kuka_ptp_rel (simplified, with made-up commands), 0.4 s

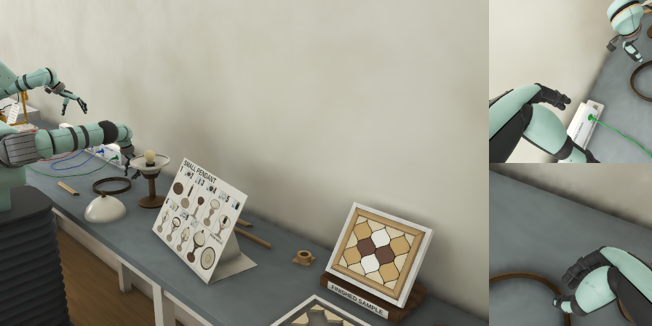R joints 94 22 -95 61 -116 85 -107, 561 -16 58, -32 26 -91, 71 -57 -42, 20, tips 12 23 105, 18 56 105, 3 56 105. L joints 67 89 -37 113 118 -84 46, 470 290 314, 0 -1 -100, -92 40 -1, 81, tips 12 10 103, 18 -89 104, 4 -89 105. Torso joints 282. Base. Camera -419 -1788 845, 65 67 -35, 72 -70 0

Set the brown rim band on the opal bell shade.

R: PTP_REL {A1 -3.34, A2 -2.93, A3 -1.04, A4 -4.36, A5 -0.68, A6 -2.90, A7 -0.03}
R: GRIP(20.6)
L: PTP_REL {A1 -0.01, A2 0.04, A3 0.01, A4 0.05, A5 0.01, A6 0.02, A7 0.02}
L: GRIP(80.5)
